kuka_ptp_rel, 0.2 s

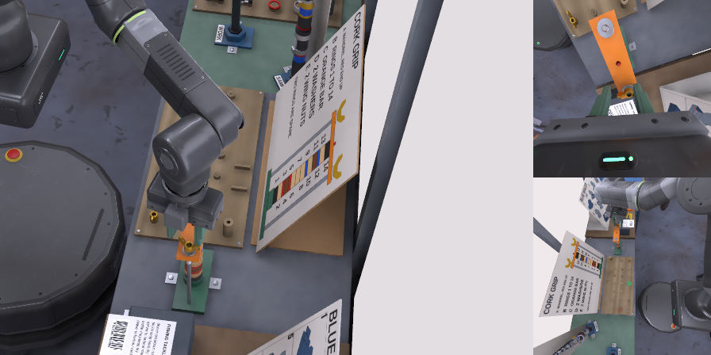R joints 34 54 54 0 72 66, 558 -414 207, 0 1 -100, 99 -17 0, 37. Torso joints 485. Base. Camera 752 -1186 1402, -6 61 -79, 98 18 7

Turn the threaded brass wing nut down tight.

PTP_REL {A1 1.69, A2 0.97, A3 -1.97, A4 0.08, A5 0.88, A6 -6.52}
GRIP(37.5)
